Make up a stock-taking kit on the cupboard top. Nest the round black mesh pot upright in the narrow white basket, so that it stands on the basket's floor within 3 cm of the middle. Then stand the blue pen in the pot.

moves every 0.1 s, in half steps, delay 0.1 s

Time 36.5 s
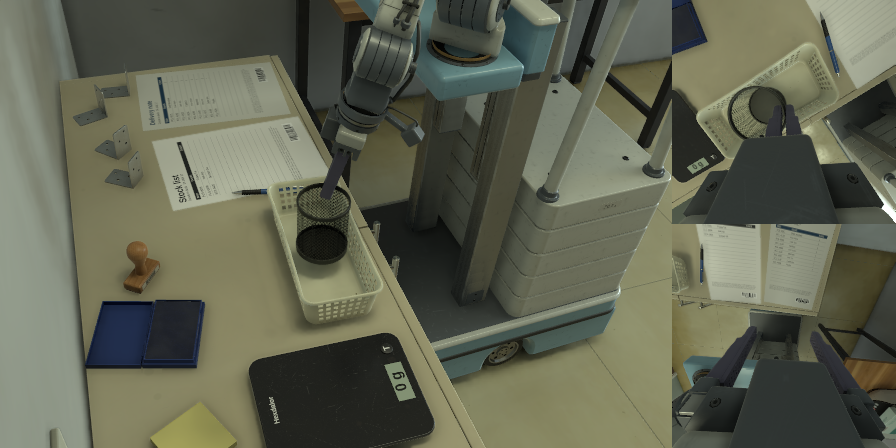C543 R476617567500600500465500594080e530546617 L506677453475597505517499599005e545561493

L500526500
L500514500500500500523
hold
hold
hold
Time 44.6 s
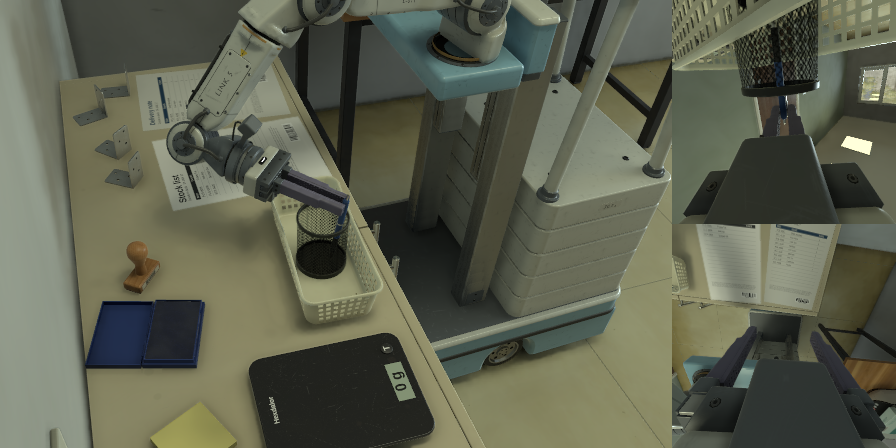C543 R476617567500600500465500594080e529546617 L513670441592515464537500593011e499609492

hold
hold
L500500500
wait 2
L500484500
L500466500500500500513
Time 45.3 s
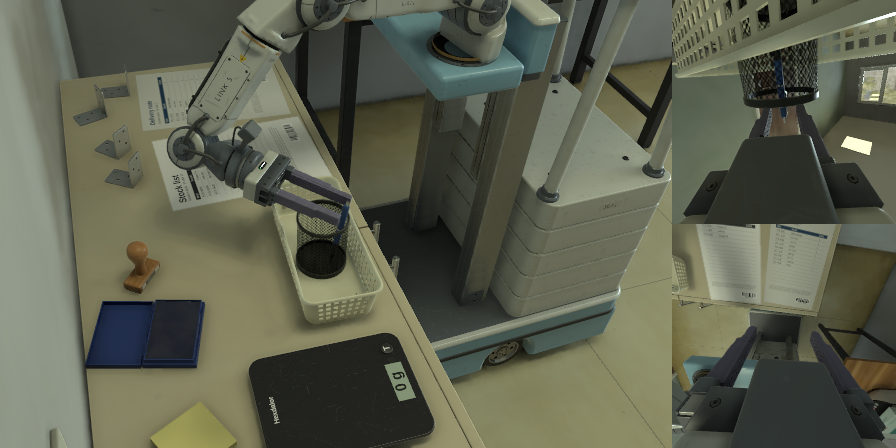C543 R476617567500600500465500594080e529546617 L513670441592515464537500593036e499609492

L500436500
L500412500500500500531
L502398501
L502400501500500500508
L502418501
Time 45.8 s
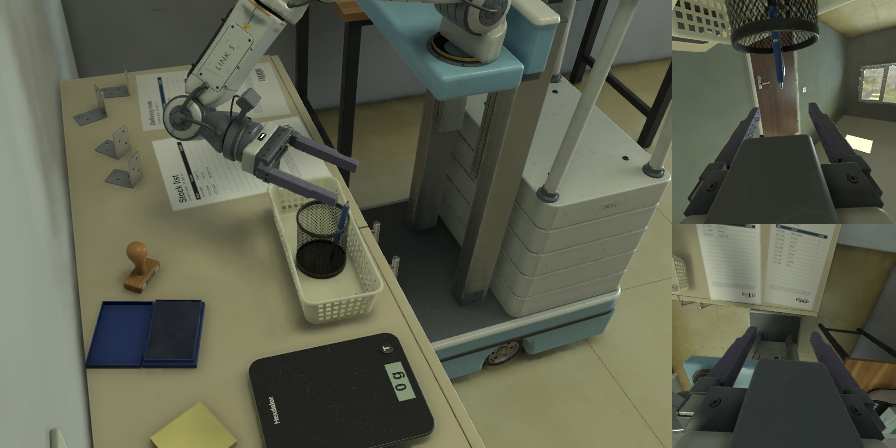C543 R476617567500600500465500594080e529546617 L513653441592515464537500593080e502597494

L500442500
L500468500
hold
hold
hold
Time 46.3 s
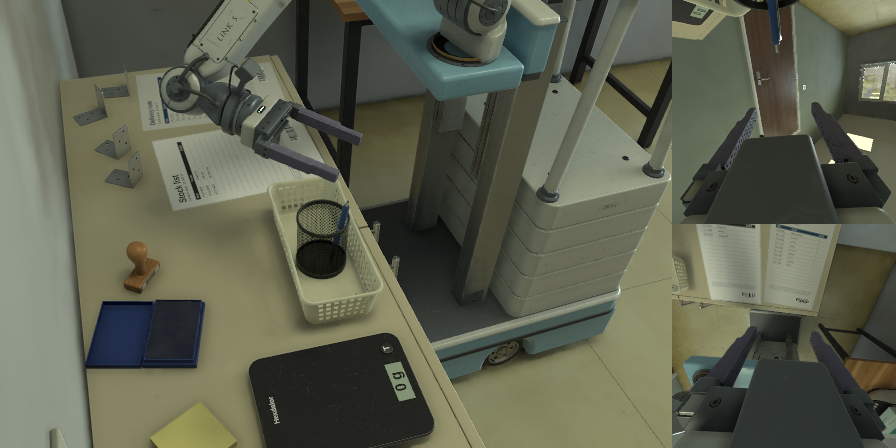C543 R476617567500600500465500594080e529546617 L513646441592515464537500593080e504592495

hold
hold
hold
hold
hold
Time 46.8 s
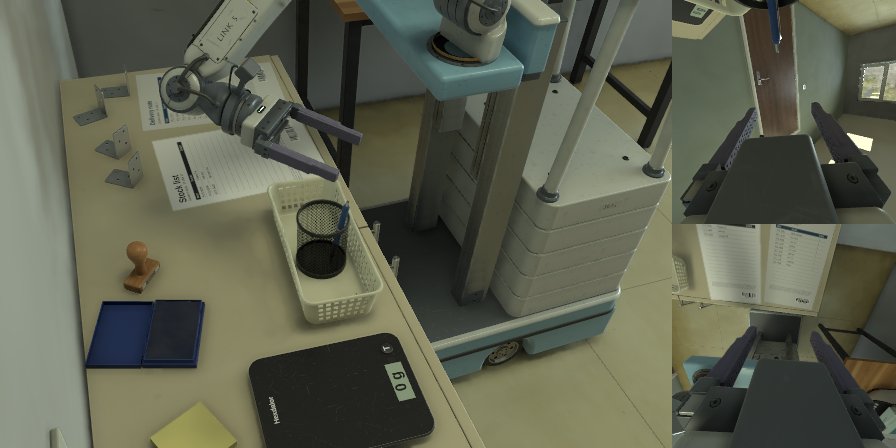C543 R476617567500600500465500594080e529546617 L513646441592515464537500593080e504592495

hold
hold
hold
hold
hold
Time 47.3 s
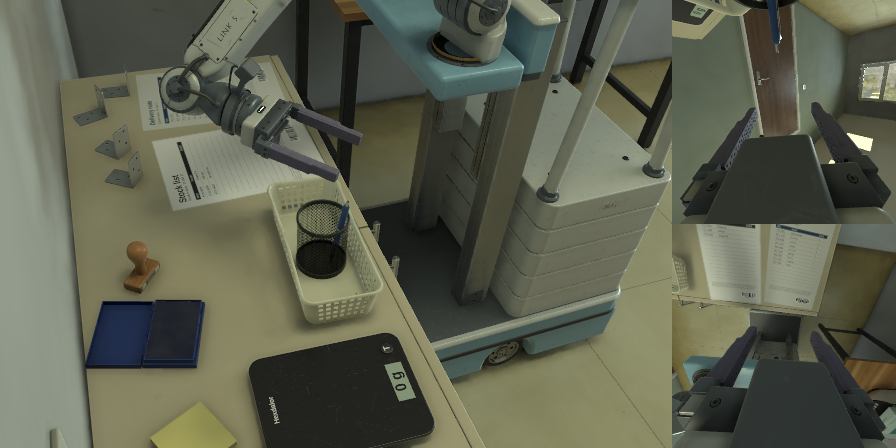C543 R476617567500600500465500594080e529546617 L513646441592515464537500593080e504592495

done
